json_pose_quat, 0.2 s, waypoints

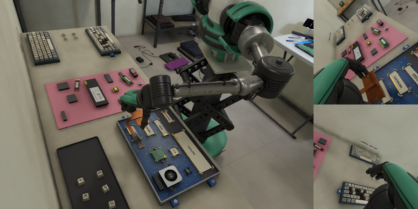R 490 -86 290, 0 0 -100, 100 0 0, 96, tips 15 -12 123, 21 106 124, 4 106 125, -13 107 122, -28 104 102. L 484 463 115, 4 -1 -100, -36 93 -2, 62, tips 16 -8 125, 24 -85 125, 6 -85 125, -10 -43 56, -22 -42 51. Base. Camera 568 937 620, -21 -71 -67, -98 16 14
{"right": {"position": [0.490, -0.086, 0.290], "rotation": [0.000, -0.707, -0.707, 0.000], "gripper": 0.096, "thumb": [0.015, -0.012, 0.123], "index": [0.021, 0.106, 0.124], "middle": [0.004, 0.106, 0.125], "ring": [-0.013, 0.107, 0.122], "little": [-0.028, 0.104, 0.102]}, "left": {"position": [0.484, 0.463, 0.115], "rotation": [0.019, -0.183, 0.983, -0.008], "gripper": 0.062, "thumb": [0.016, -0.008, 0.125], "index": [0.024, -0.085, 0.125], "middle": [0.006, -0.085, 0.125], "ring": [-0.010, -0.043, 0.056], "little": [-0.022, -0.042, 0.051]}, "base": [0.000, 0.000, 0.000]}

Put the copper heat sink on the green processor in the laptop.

{"left": {"position": [0.449, 0.514, 0.112], "rotation": [0.018, -0.183, 0.983, -0.005], "gripper": 0.047, "thumb": [0.017, -0.021, 0.124], "index": [0.023, -0.078, 0.125], "middle": [0.006, -0.079, 0.124], "ring": [-0.010, -0.044, 0.056], "little": [-0.021, -0.041, 0.051]}}
